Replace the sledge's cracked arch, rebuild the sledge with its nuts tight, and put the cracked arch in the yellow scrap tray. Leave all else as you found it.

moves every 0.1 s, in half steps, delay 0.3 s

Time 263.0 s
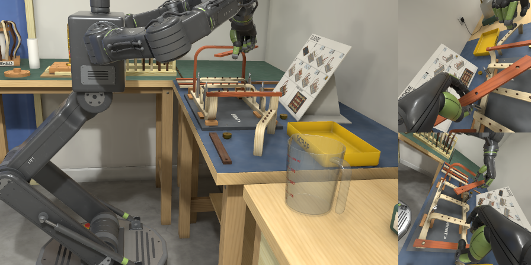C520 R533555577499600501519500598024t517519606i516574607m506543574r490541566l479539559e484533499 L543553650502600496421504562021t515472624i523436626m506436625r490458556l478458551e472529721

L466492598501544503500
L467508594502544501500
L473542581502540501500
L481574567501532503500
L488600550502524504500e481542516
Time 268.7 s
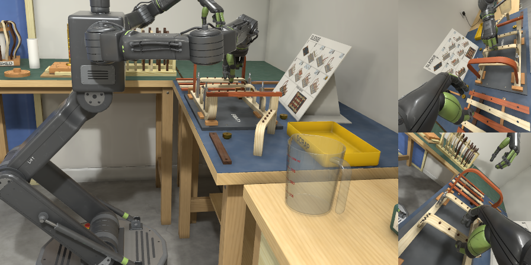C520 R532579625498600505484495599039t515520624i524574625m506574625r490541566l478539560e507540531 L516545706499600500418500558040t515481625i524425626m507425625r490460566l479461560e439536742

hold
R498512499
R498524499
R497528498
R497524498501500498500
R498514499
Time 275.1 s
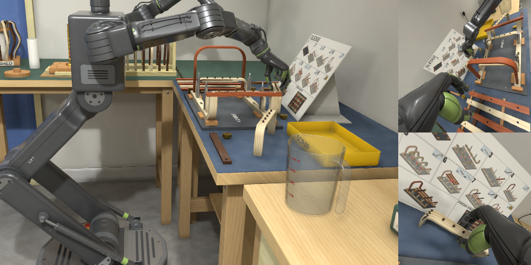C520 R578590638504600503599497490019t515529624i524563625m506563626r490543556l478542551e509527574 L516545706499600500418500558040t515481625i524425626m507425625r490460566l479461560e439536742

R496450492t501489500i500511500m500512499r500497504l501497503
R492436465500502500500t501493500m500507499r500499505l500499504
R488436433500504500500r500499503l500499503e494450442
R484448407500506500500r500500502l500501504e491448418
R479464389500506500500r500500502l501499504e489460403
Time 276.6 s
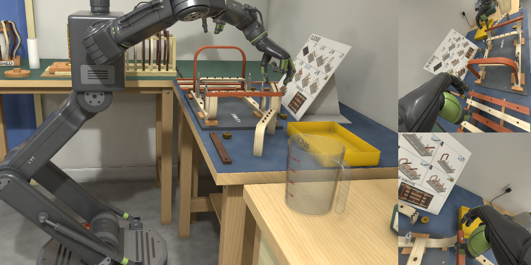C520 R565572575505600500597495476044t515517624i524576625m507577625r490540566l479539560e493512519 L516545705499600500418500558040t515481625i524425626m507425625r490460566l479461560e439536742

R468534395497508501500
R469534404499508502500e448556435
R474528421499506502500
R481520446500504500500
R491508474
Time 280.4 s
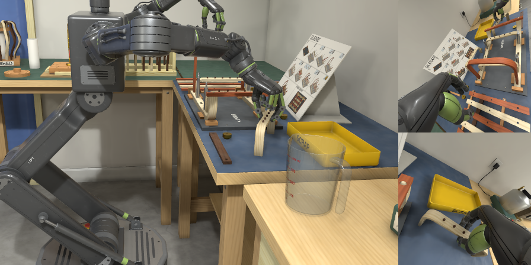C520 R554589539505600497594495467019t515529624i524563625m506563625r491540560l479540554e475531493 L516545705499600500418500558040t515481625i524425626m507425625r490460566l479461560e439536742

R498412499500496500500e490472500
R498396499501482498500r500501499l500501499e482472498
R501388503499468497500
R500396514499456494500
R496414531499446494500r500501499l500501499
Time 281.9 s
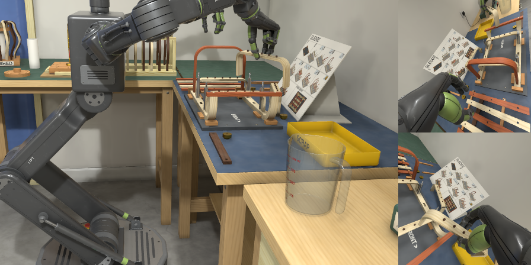C520 R551550577511599511571485568019t515529624i524563625m506563625r490542556l478542551e480522499 L516545705499600500418500558040t515481625i524425626m507425625r490460566l479461560e439536742

R484522591507444497500e554520549
R480528588507444497500e554528552
R471534584507446497500e554532556
R462538580506448499500e546534553
R449548571506452499500e537538545
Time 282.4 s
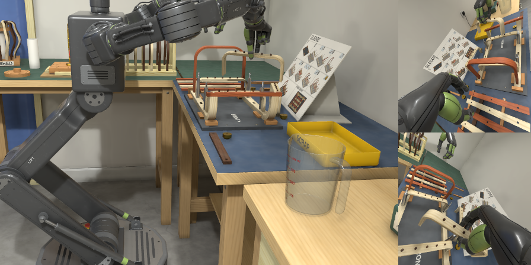C520 R547555603505598520527479594019t515529624i524563625m506563625r490542556l478542551e494525511 L516545705499600500418499558040t515481625i524425626m507425625r490460566l479461560e439536742

R440556559506460499500e528540534
R451564539504472501500e518540520
R468564522504484501500e510534510
R484560506502492501500e507534505
R494548498500498500500e501524498
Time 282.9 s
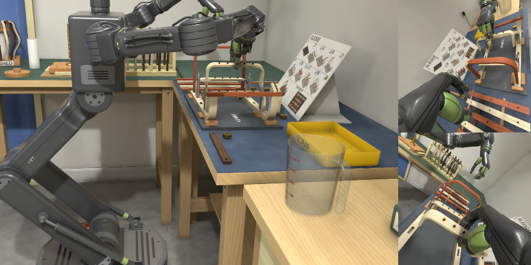C520 R534569621496597525488475596019t515529624i524563625m506563625r490542556l478542551e503535522 L516545706499600500418500558040t515481625i524425626m507425625r490460566l479461560e439536742

R499526497e502512501
hold
hold
hold
hold
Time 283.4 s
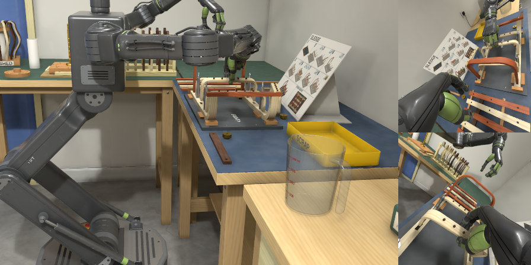C520 R532580622495597526485474595019t515529624i524563625m506563625r490542556l478542551e503540522 L516545705499600500418500558040t515481625i524425626m507425625r490460566l479461560e439536742

hold
hold
R498498496
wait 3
R497504498
R495508497
R495508497502498501500
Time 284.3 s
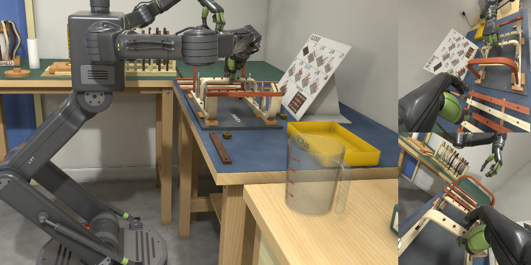C520 R532580622495597526485474595019t515529624i524563625m506563625r490542556l478542551e503540522 L516545705499600500418500558040t515481625i524425626m507425625r490460566l479461560e439536742

R499504497
R501502498500500500500
hold
R499502497
R498502496
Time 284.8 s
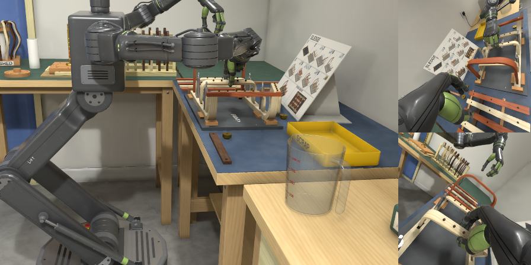C520 R532582622494596526484473595019t515529624i524563625m506563625r490542556l478542551e503542522 L516545705499600500418500558040t515481625i524425626m507425625r490460566l479461560e439536742

hold
hold
hold
R498498492
R499498487
R499500487498500499500
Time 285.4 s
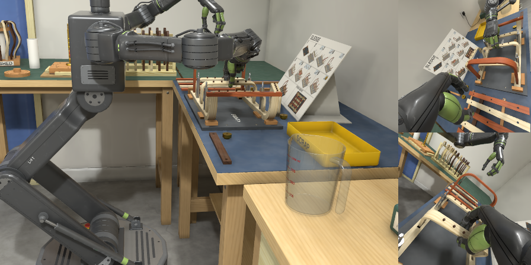C520 R532583622494596526484474595019t515529624i524563625m506563625r490542556l478542551e503542522 L516545705499600500418500558040t515481625i524425626m507425625r490460566l479461560e439536742

R498500492496500499500
R499498502491500499500
R496498509487500498500
R497498512485500497500
R497498512485500497500
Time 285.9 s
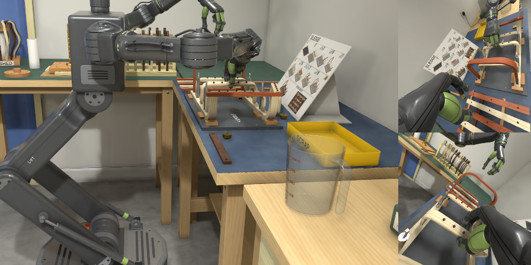C520 R532583620495597523484477596019t515529624i524563625m506563625r490542556l478542551e503541522 L516545705499600500418500558040t515481625i524425626m507425625r490460566l479461560e439536742

R497498512484500499500
R495498511485500497500
R496500509489500498500
R497502505494500498500
hold
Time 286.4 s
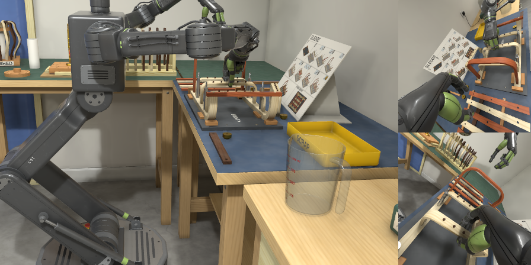C520 R532583624497600508484491598019t515529624i524563625m506563625r490542556l478542551e506535529 L516545706499600500418500558040t515481625i524425626m507425625r490460566l479461560e439536742

hold
R498498499
R498498499
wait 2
R498506496
R498512496
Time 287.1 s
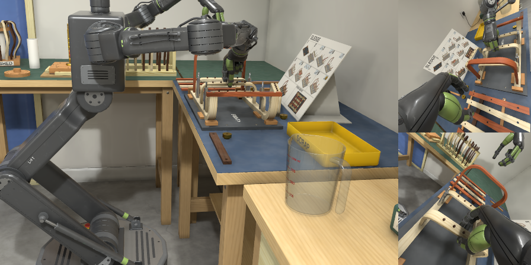C520 R532584624498600506484494599019t515529624i524563625m506563625r490542556l478542551e506534530 L516545705499600500418500558040t515481625i524425626m507425625r490460566l479461560e439536742

R498508499e501498503
R498502499
hold
hold
R498500496500498500500t502514496i499493498m499493498r500501500 L502510494501506498500t500498500i500501500
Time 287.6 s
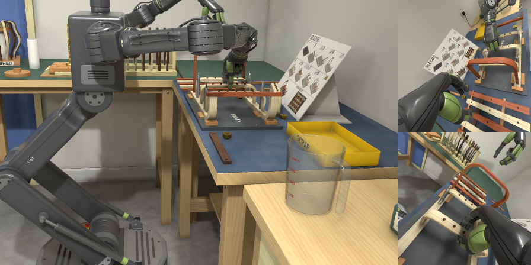C520 R532586624498600506484494599019t515529624i524563625m506563625r490542556l478542551e507534530 L516545705499600500418500558040t515481625i524425626m507425625r490460566l479461560e439536742

Rt501505499i500497499m500498499 L503526492501512498500t501493499i500504500m500502500l500500499
R498500499t500499500i500501500m500501500r500499500 L507540490500516500500t500499500i500502500l500499500
R498496499t500497500i500503500m500503500r500499500 L510548490498520499500m500502500
R498474496500502500500t500495500i500505500m500505500 L511552488498524499500t500502500
R498448492t500493500i500508500m500508500r500499504l500499504 L509556487498524499500e506512499
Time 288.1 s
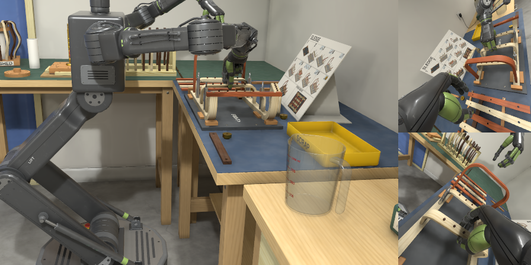C520 R532586624498600506483494598021t515528624i524564625m506564625r490542556l478542551e507534531 L517550704500600500423500564034t515477624i524428626m506427625r490460566l479461559e439538743

R498432467500506500500t500495500i500506500m500506500l500499503 L510558485498524499500l500501500
R500430440498512499500t500498500r500499507l501498505 L509554487499524497500
R502436412498518499500l500500503e460468434 L510558485499526497500
R503450397497520501500r500500504l500501503e452476426 L512556486498524499500
R503458390497522501500l500500502e447490422 L511558488498524499500
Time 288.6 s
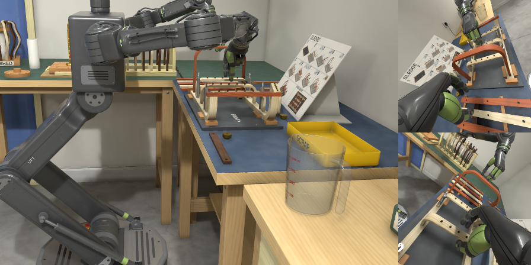C520 R532573618498600505488495599036t515521624i524572625m506572625r490541561l478540555e503529525 L521566702500600498440501580036t515478624i524428626m506427625r490460566l479461560e441543742

R502462387497524501500r500500502l501499503e445498428 L511558488498524499500
R503464390497522501500e443500434 L511556488498524499500
R501466389497522501500e443504442 L511558488500524500500
R501466392497522501500e444508447 L511556488498524499500
R501466392497522501500e448512455 L511554488498522499500
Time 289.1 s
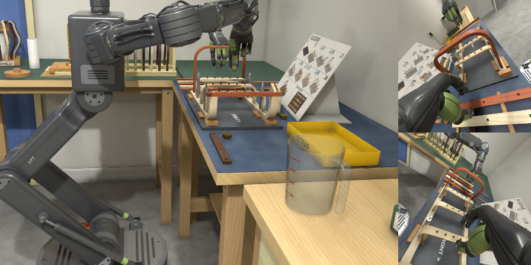C520 R533562588499600503509497600036t515521624i524573625m506572625r490540566l479539559e488526504 L524583698501600497460503592036t515478624i524428626m506427625r490460566l479461560e446548740

R503464393497522501500e451510462 L510546490498520499500
R503468397496522502500e455508469 L506540492500518500500
R501474421497516501500 L505530493500512500500
R500482444497510501500 L502520497500508500500
R499488473497506501500 L501510498
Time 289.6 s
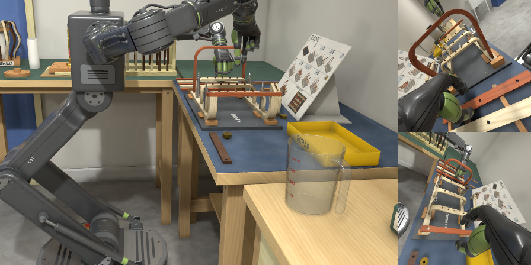C520 R534553559499600501531499595036t515521624i524573625m506573625r490540566l479539560e473529492 L527597695500600495480505598036t515478624i524428626m506427625r490460566l479461560e453554737

R498496492
hold
hold
hold
hold
R498498503 L499498502
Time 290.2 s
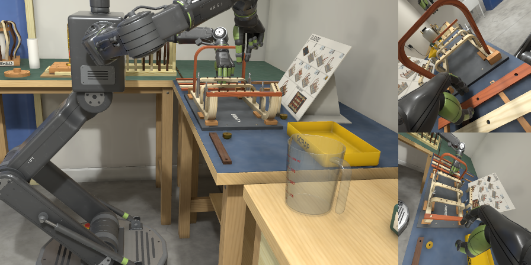C520 R534550551499600500535500593036t515521624i524573625m506573625r490540566l479539560e470530490 L528600695500600495483505598036t515478624i524428626m506427625r490460566l479461560e455555735

L499498504
R498498503
hold
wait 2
L496506502498502499500
L497516505
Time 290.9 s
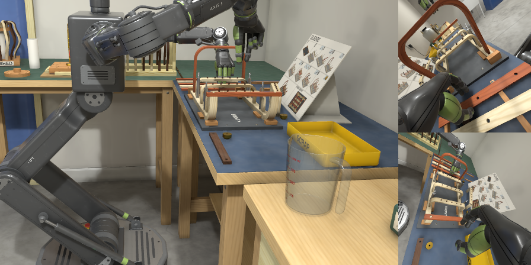C520 R534551551499600500535500594036t515521624i524573625m506573625r490540566l479539560e470530490 L528600695500600495483505598036t515478624i524428626m506427625r490460566l479461560e455555735

L498520503
L499518502498500499500
L499510502
hold
hold
